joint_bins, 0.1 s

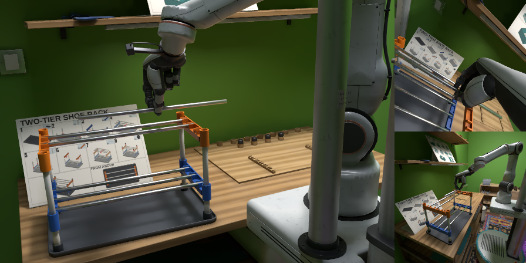R joints -49 -9 122 -67 55 69, 489 296 338, 18 -1 -98, 98 -7 18, 6, tips 21 52 176, 34 79 178, 9 80 178, -14 61 79, -31 59 73. Torso joints 544. Base. Camera -599 631 602, 88 -37 -29, -40 -92 -4

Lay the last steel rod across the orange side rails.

118 136 122 124 136 135 0 128 128 128 128 128 128 128 128 128 128 128 128 128 128 128 128 128 128 128
